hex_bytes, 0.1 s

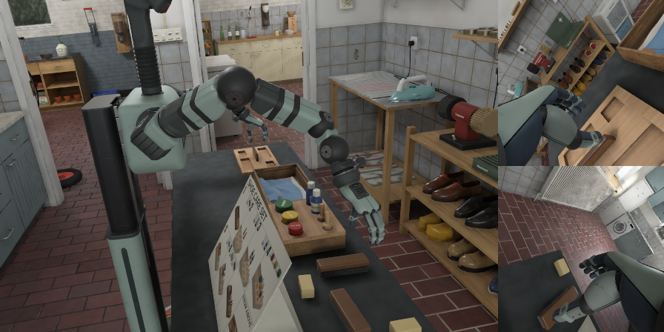R 233 529 817, 0 100 0, 48 0 -88, 76, tips 13 -5 105, 18 84 105, 3 84 105, -11 84 102. L -9 591 1708, 0 100 0, -99 0 -10, 44, tips 13 -11 105, 18 -68 106, 3 -68 105, -10 -68 102. Base. Camera 728, -3 39 92, 100 8 0

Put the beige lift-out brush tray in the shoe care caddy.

8008008008008008000E580080080080080080080080080080080080074580F83180D8017CC73F800800800800800800800800800800800800800800800
